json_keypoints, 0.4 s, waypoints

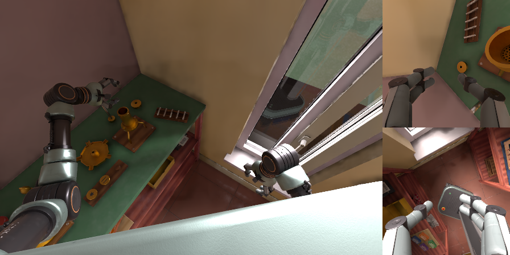R 261 -286 85, 1 -1 -100, -91 -41 0, 51, tips 0 -35 146, 12 33 146, -12 34 147. L 705 219 211, 62 -46 -63, -61 23 -76, 44, tips 0 31 145, 12 -30 146, -12 -30 146. Base. Camera 121 -12 770, 53 -9 -84, -17 -99 0
{"right": {"points": [260.7, -284.5, 204.9, 293.8, -270.8, 85.0, 229.0, -300.3, 84.9], "thumb": [0.0, -34.8, 145.6], "index": [11.5, 33.5, 146.3], "middle": [-11.5, 33.5, 146.6]}, "left": {"points": [631.1, 274.9, 287.1, 685.8, 226.3, 186.8, 724.8, 211.9, 235.3], "thumb": [0.0, 30.9, 145.2], "index": [11.5, -30.2, 146.1], "middle": [-11.5, -29.8, 146.1]}, "base": [0.0, 0.0, 0.000]}

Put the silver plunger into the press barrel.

{"right": {"points": [260.8, -284.7, 204.8, 294.2, -270.9, 84.9, 229.0, -300.5, 84.7], "thumb": [0.0, -34.7, 145.6], "index": [11.5, 33.3, 146.2], "middle": [-11.5, 33.7, 146.6]}, "left": {"points": [623.8, 305.6, 265.3, 693.7, 239.0, 187.2, 734.4, 259.7, 232.4], "thumb": [0.0, 30.5, 145.2], "index": [11.5, -30.5, 146.5], "middle": [-11.5, -29.3, 146.2]}}
